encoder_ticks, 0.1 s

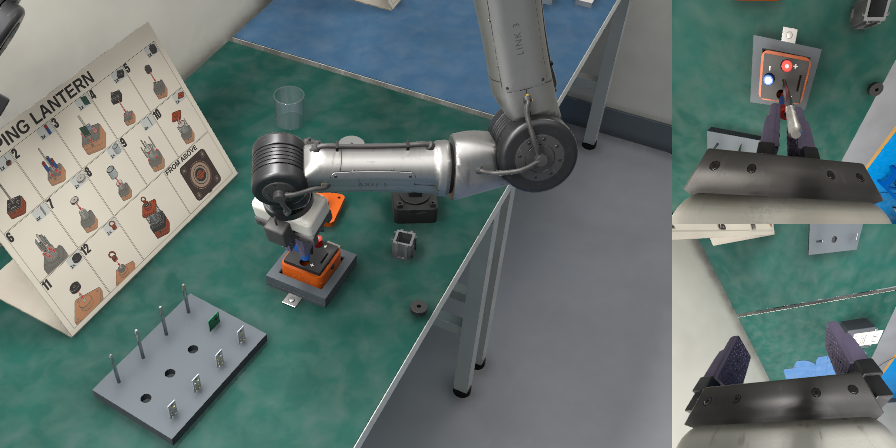R joints 47 16 -37 86 41 -115 38, 576 -150 359, 0 0 -100, 0 100 0, 94. L joints 6 26 -58 111 32 -98 61, 223 99 113, -25 0 -97, 1 100 0, 13. Torso joints 586. Base. Camera 1008 584 1046, -63 -34 -70, -47 88 -1
2585,2235,1624,3031,2518,738,2484,94,2120,2348,1391,3312,2408,927,2739,13,586,0,0,2048

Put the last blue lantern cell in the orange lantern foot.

2585,2235,1624,3031,2517,738,2484,94,2108,2340,1401,3300,2403,935,2765,9,587,0,0,2048
